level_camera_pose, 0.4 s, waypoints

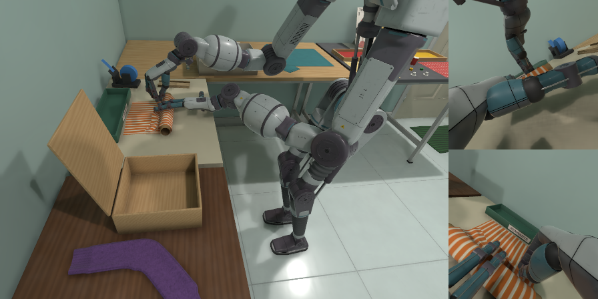R -257 557 1001, -7 99 -8, -95 -9 -29, 0, tips 18 50 153, 26 62 154, 6 60 154. L -145 639 944, -47 88 0, 88 46 14, 119, tips 155 -11 51, 37 -177 120, 6 -190 126. Base. Camera 1384, 4 64 77, 100 -6 0
R436639500493599492405491471000t500500500i500500500m500500500 L464660486453588500588546514119t500500500i500500500m500500500 B500500500

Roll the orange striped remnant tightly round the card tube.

R439639501493599491405491471001t506526490i503481493m501492496 L470661487453588500588546514119t500502499i501499500
